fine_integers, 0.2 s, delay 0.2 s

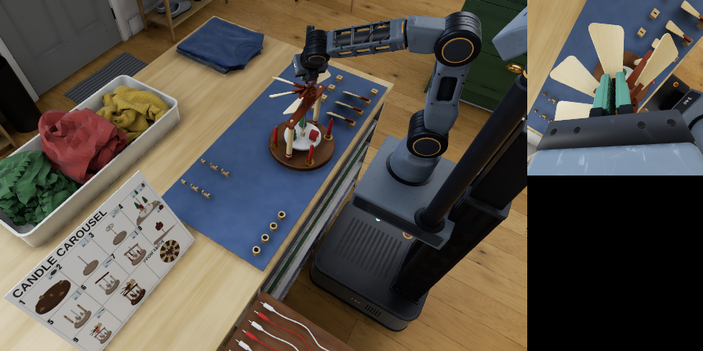R 477 21 316, 33 -38 -86, -71 -70 4, 7. Base. Camera 66 910 1083, 32 -50 -81, -84 -54 0
47701,2062,31622,26084,-10800,6858,682,0,0,0

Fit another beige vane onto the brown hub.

47531,2369,31710,25671,-10599,7783,0,12,1,0
